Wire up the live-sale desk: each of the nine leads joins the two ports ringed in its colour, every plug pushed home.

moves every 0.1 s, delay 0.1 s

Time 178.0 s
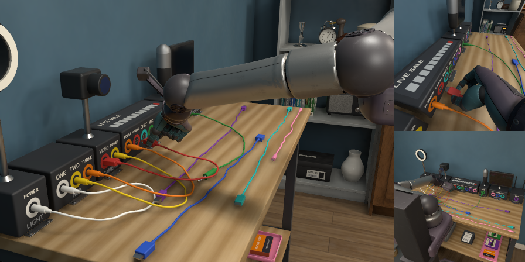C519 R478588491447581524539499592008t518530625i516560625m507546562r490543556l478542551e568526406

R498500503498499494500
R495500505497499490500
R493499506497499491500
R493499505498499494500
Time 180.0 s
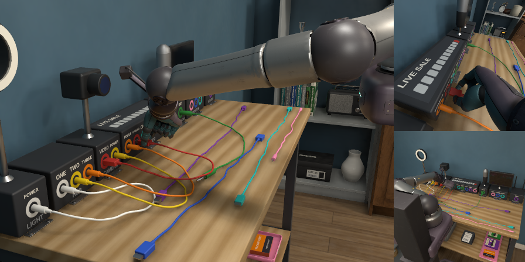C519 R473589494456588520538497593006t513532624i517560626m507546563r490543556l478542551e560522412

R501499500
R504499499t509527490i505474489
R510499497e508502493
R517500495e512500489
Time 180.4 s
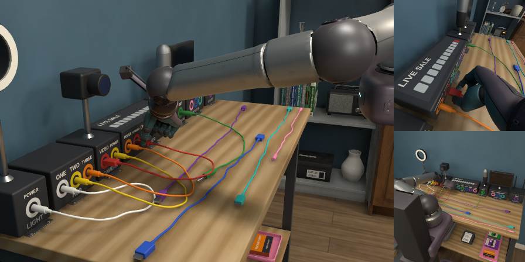C519 R473588493456588520538497593007t516531624i516559625m507546563r490543556l478542551e560522412

R517499495t504526490i504476489e511501490
Rt499517494i503483493m500500499
Rt497511497i501487495
Ri499486495
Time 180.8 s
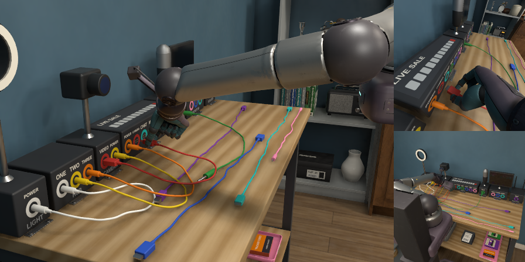C519 R478588492456588520538498593007t520531624i517560626m507546562r490543556l478542551e564522409

Rt500512497
Ri502487496m500500501
hold
hold
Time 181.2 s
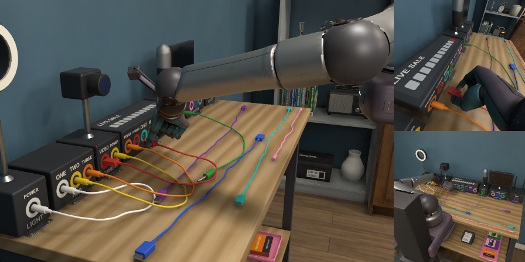C519 R478589492456588520538498593008t519530625i516560625m507545562r490543556l478542551e564522409

R500499502499496500500
R497500504499491500500
R496499506499489500500
R494499506499492500500t500513496
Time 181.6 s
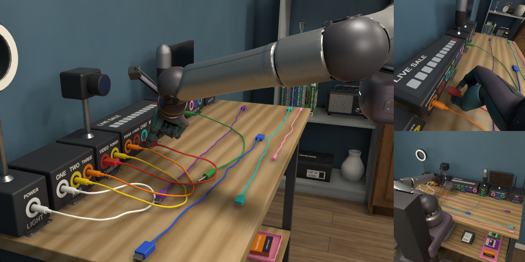C519 R477589492455588517532498595008t519530625i515560626m507545563r490543556l478542551e564521409

R495499504499495500500
R495500503
R496499503
R497499502
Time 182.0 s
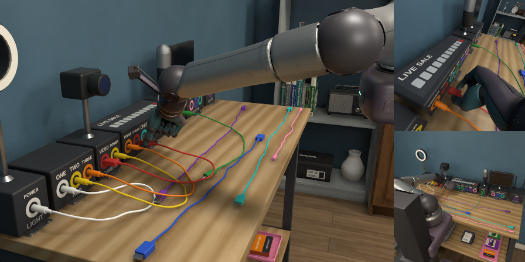C519 R475589493455588513526499596008t519531625i515560626m507545563r490543556l478542551e562518410

R497499502t499512496
R497499502
R496499502
R496499502t500513497i502485495
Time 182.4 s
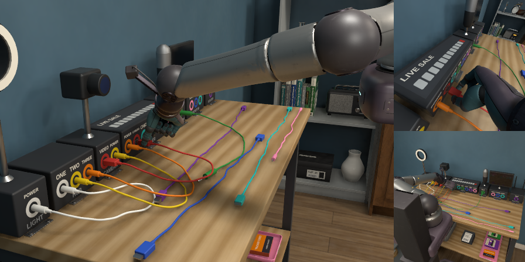C519 R474589494455588513526499596008t517530624i515560626m507545563r490543556l478542551e561519411

R496499502t501517495i503483493
Rt502520494i503480492
Rt503523493i504478491
Rt504525491i505476490
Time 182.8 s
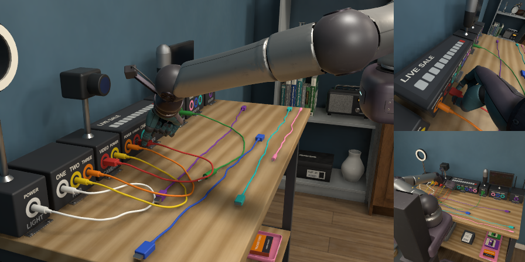C519 R473589494455588513527499596008t516530624i516560625m507545563r490543556l478542551e561519411

Rt504528490i505474488
hold
R501500500
R509500497500500501500
R520500495500501500500
R535499495500502500500t503525491i504475489
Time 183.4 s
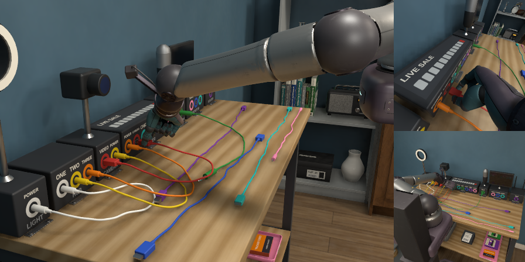C519 R474589494455588513527499596007t517531625i516560625m507545563r490543556l478542551e561519411

R545498498500503500500t502517494i503482493m500500499e525493479
R551498503t502512497i501487496e525491480
R553499508499503499500
R554500511499503499500
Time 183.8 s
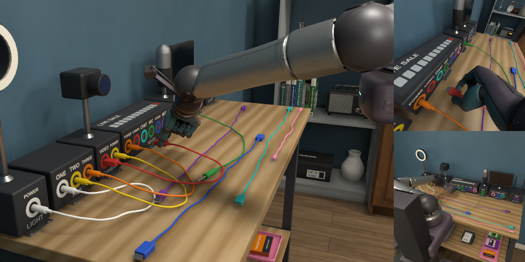C519 R486589493455588515529499596008t517530625i517560625m507546562r490543556l478542551e568516405

R554500513499503499500t502516495i502485494m500500501
R554500512500503499500
R554500512500503499500t501513496i502487495
R552501512i502487496
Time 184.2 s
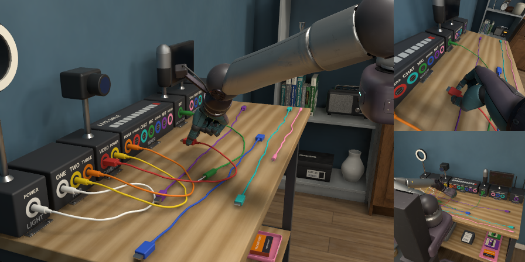C519 R504589497456589515532500595008t517530625i516560625m507545562r490543556l478542551e574510401

R546505511500503500500
R535511508
R522516506500502500500
R512516503
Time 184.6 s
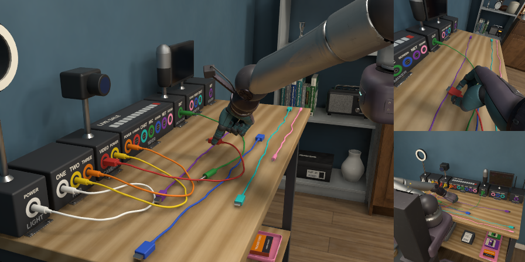C519 R520590500457589516535500594008t517530625i515560626m507545563r490543556l478542551e577505399

R506513502499501499500
R502508501
Re501506498
hold
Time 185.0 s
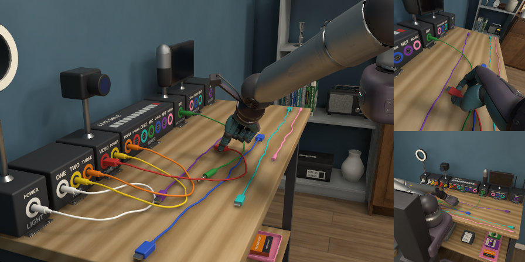C519 R522595501457589516536500593008t517530625i515560626m507545563r490543556l478542551e576506400

hold
hold
R501499501t500511497i502488496
Rt500505499i501495499
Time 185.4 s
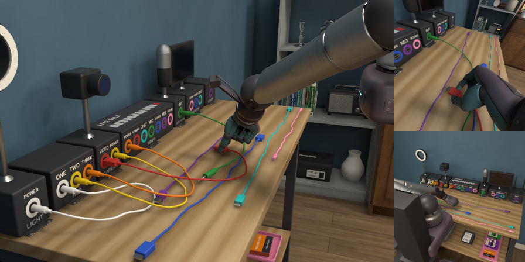C519 R522596501458589516536500593008t517530625i515560626m507545563r490543556l478542551e576508400

Rt500499500i500501500
Rt500497500i499503500
Rt500495500i499504500
Rt499490499i499512499m500498503r500498504l500499503
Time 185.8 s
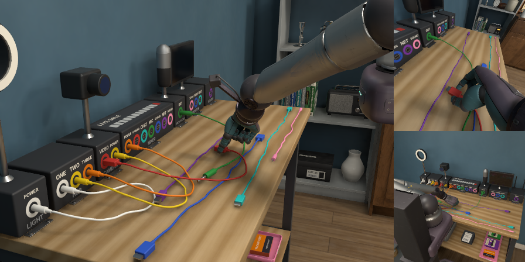C519 R522595501458589516536500593011t517528625i515562626m507545563r490543556l478542551e576508400

Rt499493500i500509500m500499504r500499503
Rt498497500m499499507r500498507l501498506
Rm499500506r500500504l500499503
R501499501m500500506r500500504l500500503
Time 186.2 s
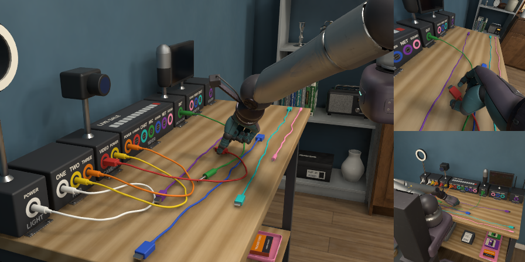C519 R522595501458589516536500593023t516520625i515572626m507544567r490541560l478540555e576508400

R501498501m500500502r500500502l500500502
R501496501m500500502r500500502
R501493500m500500502
R503489499r500499501l501500501
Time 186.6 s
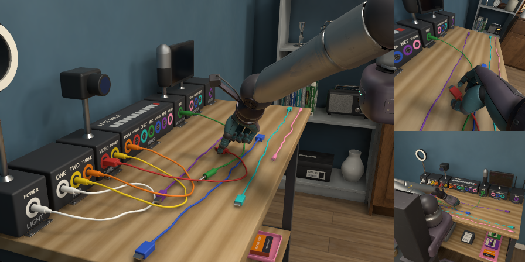C519 R522595501458589516536500593023t515521625i515573626m506544572r490541564l478540558e576507400

R506485498r500499501
R508482498r500499501
R509481498l500499501
R507485498
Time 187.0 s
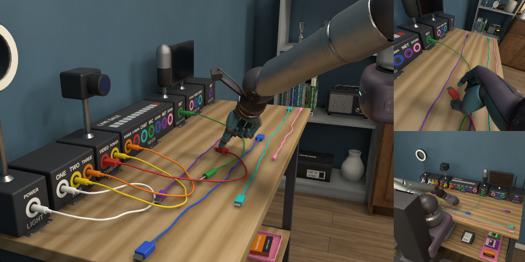C519 R523591500458589516536500593023t515521625i515573626m506544574r490540565l479540559e578504399

hold
hold
hold
hold
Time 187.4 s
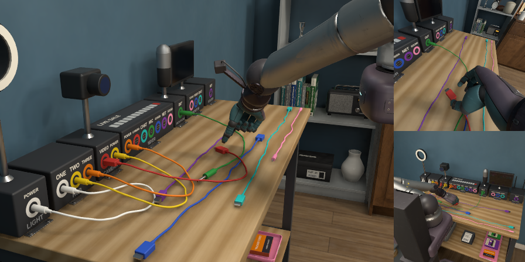C519 R525587499458589516536500593023t515521625i515573626m506544574r490540566l478539560e580501398

R501494500500508500500t500503499i500496499
R500490498500516500500t501508498i501491498m500500499r500500499l500501499
R499492494500527501500t500505499i500495499m499500500r500501500
R499498491501534501500t501510498i501491498m500500498r500500498l501500498
R499506493501534500500t499497501i499503501m500500501r500500501l501500501
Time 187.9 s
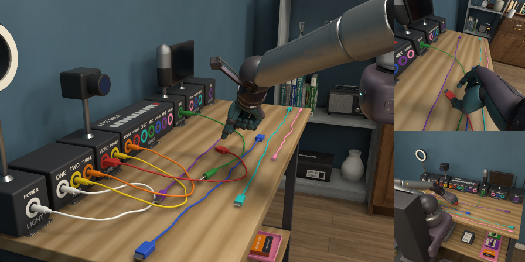C519 R525585499460589522549500587014t516527623i516566624m506544573r490540565l478539559e582507396

R499510496501529500500t500505499i500495499m500500499r500500499l501500500
R500509499500518500500t499495501i499505501m500500502r500500501l500500501
R501505500500509500500m500500501r500500501
hold
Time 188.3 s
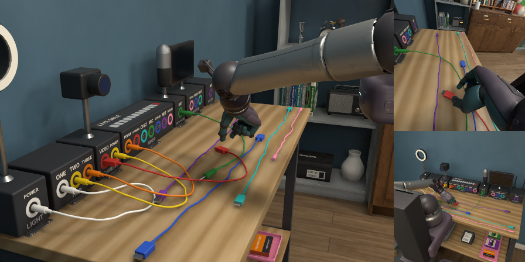C519 R524588497470589535576500565010t515529623i516564624m506543573r490540565l479539559e579517398

hold
hold
R498505503499500500500
R496510505
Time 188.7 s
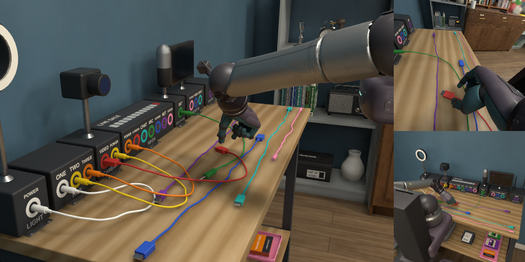C519 R525588497471589536578500563016t515525624i515569625m506544574r490540566l479539559e578517398

R495515507499499500500
R495517508499499500500
R496516506
R498515503e496513504
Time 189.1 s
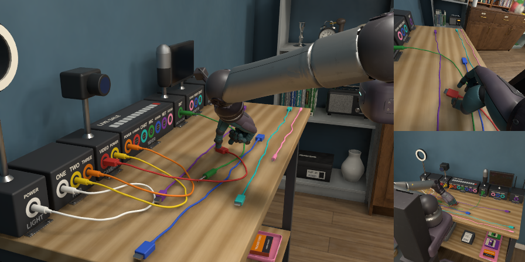C519 R523593499471589535577500564016t515525624i515569625m506544574r490540566l479539559e575519400

R500512502e498509502
R501509501e500509501
Re500503500
hold
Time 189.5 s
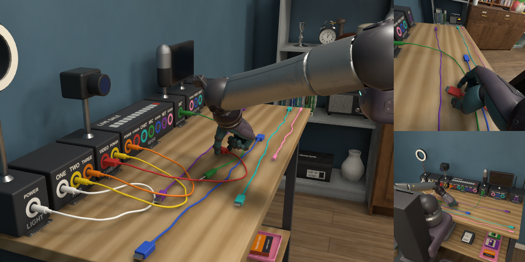C519 R522597500471589535577500564016t515525624i515569625m506544574r490540566l479539559e574522401

Rt500499501
Ri500501501
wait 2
Rt499505500i499495500
R500501501
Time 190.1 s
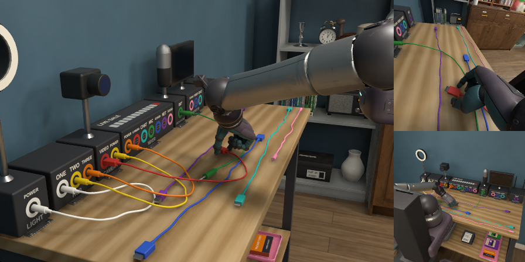C519 R522597500471589535577501564016t516525625i516568626m506544574r490540566l479539559e574522401

Rt499506500i500494500
R500501500t500505500i501493500
Rt500505500i501492500
R500500500t500503499
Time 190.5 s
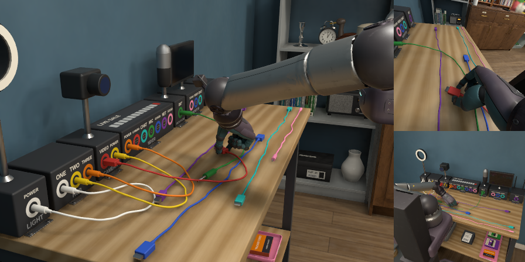C519 R522597500471589535577500564008t515530625i515563626m506543574r490540566l479539559e574522401

Rt500510497i501488496m500500499r500500499l500500499
R500500500t501520493i503479491m500500497r500500497l500500497
R500498500t503528489i505472487l501500497
R501495501t502524491i504477490m500500497r500500497
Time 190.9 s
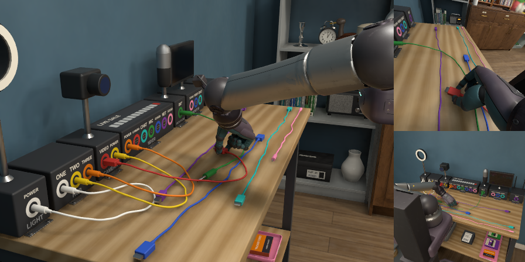C519 R522597500471589535577500564006t515531624i515561626m506544572r490540564l479539558e574522401

R501491501t501516495i502485495m500500497r500500497l501501498
R502488501t501512496i502488496m500500497l501500498
R501481500m500500497r500500497l500500498
R501473500500499500500t501513496m500500497r500500497l500500498
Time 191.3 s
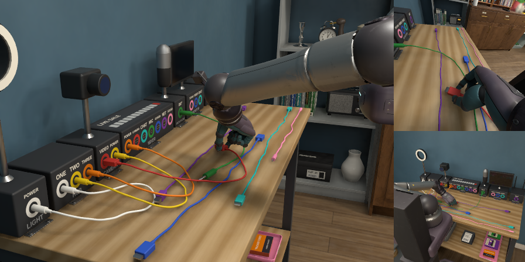C519 R522594500471589535577500564006t515531624i515561626m507544569r490540561l479540555e574521401

R501461501500495500500m500500497l500500498e508479494
R501451501500490500500m500500497r500501498l500501498e514473492
R494444499500484500500
R483445496500480500500m500500497r499501498l500501499
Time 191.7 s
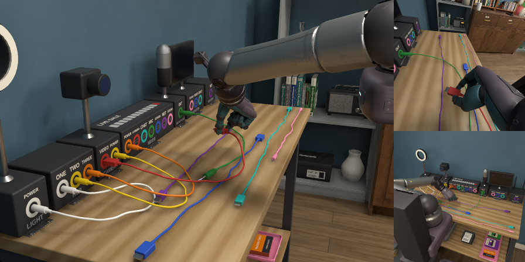C519 R522581500469589532572500569007t515531624i515561626m507544565r491541558l479540552e576514399

R465461492500478500500m500501498r499501499l500501499
R450484489500477500500
R441506487501477500500r500501499l500501499
R441521486501479500500t501515496i502487496r500502499
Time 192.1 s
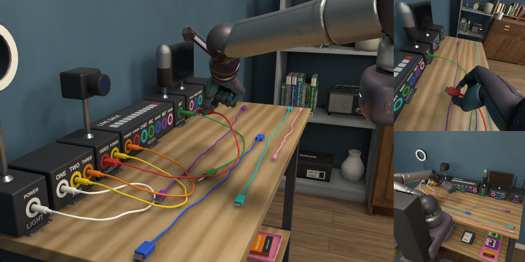C519 R510570497462590523553500585007t515531624i515561626m507545563r490541557l478541551e578504399

R444532487500484501500
R448538488500490501500t502517495i503484494
R452538491t502519493i503481492e475534515
R457534495t503522492i504478491
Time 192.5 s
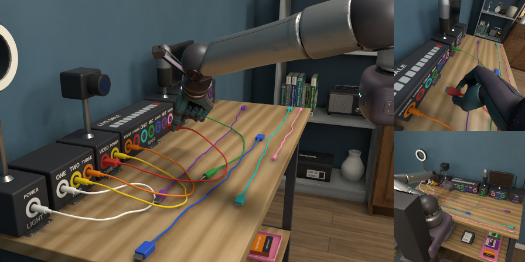C519 R490580492459589517537500593007t515532624i516561626m507545563r490543556l478542551e571508403

R465525499t503524491i504476490
R473517503t503527490i505474489
R484508503
Rt507518494i495481492
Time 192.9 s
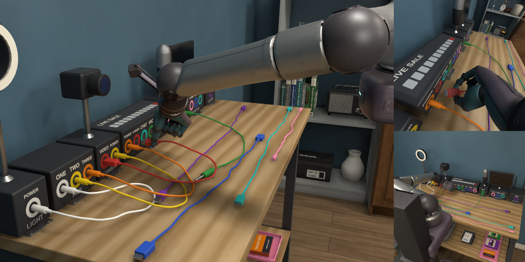C519 R478588491458589517537499593005t511533624i520560626m507545563r490543556l478542551e563518409

R499500501t509511497i500488496m500500499
hold
Ri502489496
Rt500513496
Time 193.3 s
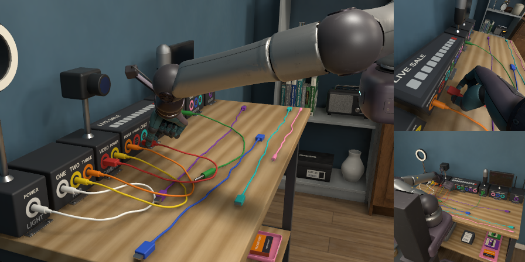C519 R477589492458589517536500593007t518531625i516561626m507545562r490543556l478542551e562518410

hold
hold
R500499501500499500500
R498498501501498499500
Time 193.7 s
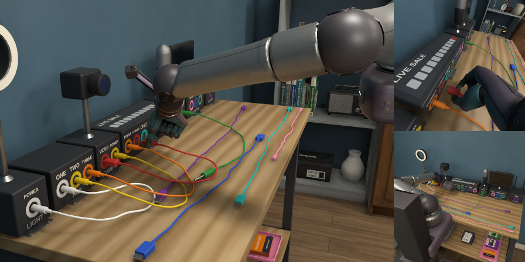C519 R477589492458589517536500593007t518532624i516562625m507545562r490543556l478542551e562518410

R497498501
R497498501501498499500
R497499502
R497499503t499512496i502487496
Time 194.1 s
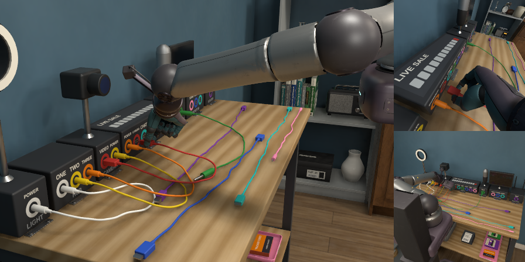C519 R476588492459590517534498594007t517532624i516562625m507545562r490543556l478542551e562519411

R497499503
R497499502
R497499502
R497499502
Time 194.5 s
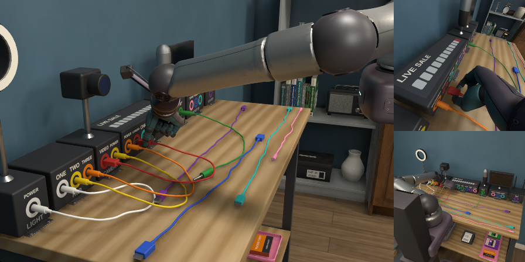C519 R474588492459590517534498594007t516532624i516562625m507545562r490543556l478542551e560519412

R497499502
R496499502
Rt503514496i503484495m500500501
Rt504517495i503481494
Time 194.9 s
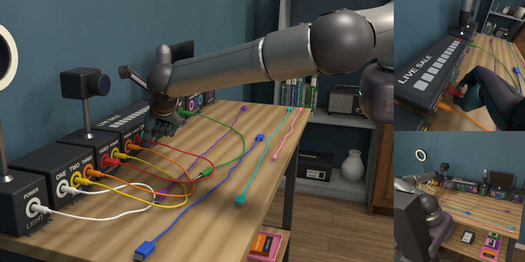C519 R474588493459590517534498594006t513532624i515562626m507545562r490543556l478542551e560519412

Rt506519494i504479492
Rt506522492i504476490
Rt507524491i504474489
Rt507525490i502472487
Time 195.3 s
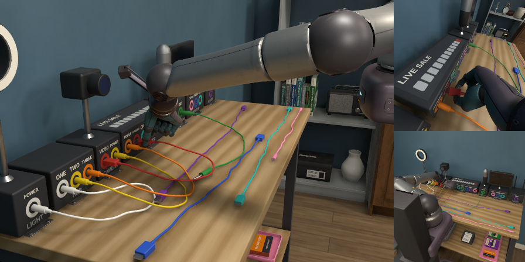C519 R474588493460590517534498594005t513533624i519562626m507545563r490543556l478542551e559519413

hold
Rt508525490i504473488
R500499499
R502499498
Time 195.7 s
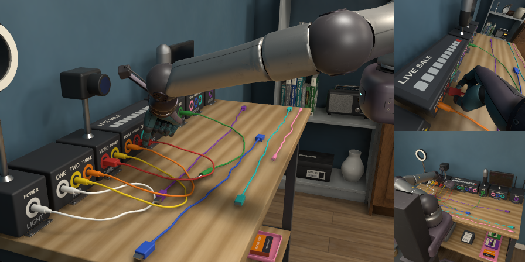C519 R474588493460590517534498594005t513533624i517562626m507545563r490543556l478542551e559519413

R507500496
R513500495e509501491
R514499495t506524490e511501490
Rt504517494i501481493m500500499
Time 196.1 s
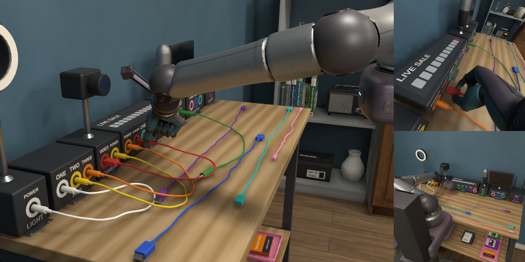C519 R476589492459590516534498594006t517533624i517561626m507545563r490543556l478542551e561519411

Rt502511497i500487496
hold
hold
Rt500512496
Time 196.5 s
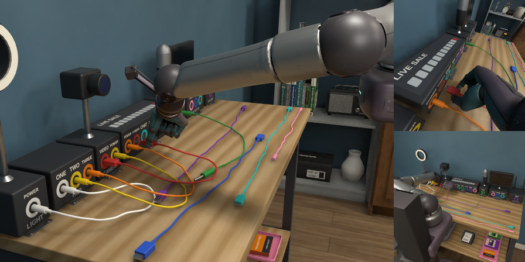C519 R477589491459590517534498594007t519532624i515561626m507545562r490543556l478542551e563519410

hold
R500500502501499501500
R498500503502499502500
R497500503t499512497m500500501
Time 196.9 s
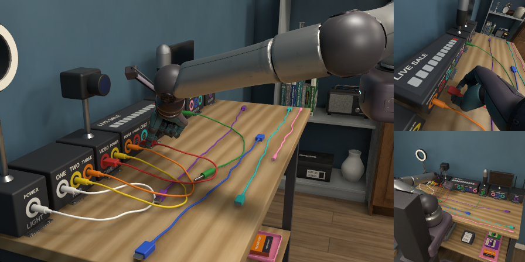C519 R477589491459589517533498594007t519532624i515561626m507545562r490543556l478542551e563519409

R496499503501499501500
R496499503
R496499503
R497499502
